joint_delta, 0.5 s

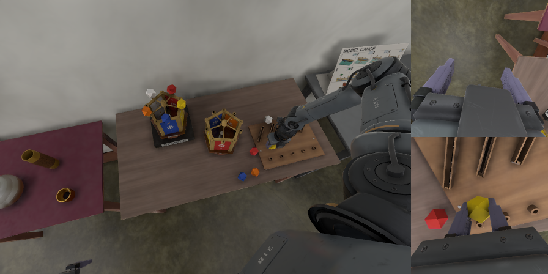R joints 51 74 -123 86 -19 -6 -41, 208 -542 46, 0 0 -100, -61 -79 0, 35. L joints -10 7 12 111 38 -105 7, 341 399 196, 1 0 -100, 82 -58 0, 94. Torso joints 639. Base. Camera 203 -41 957, 29 -28 -92, -69 -72 0

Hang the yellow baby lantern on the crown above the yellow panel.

R532552514557457484482498 B500500500
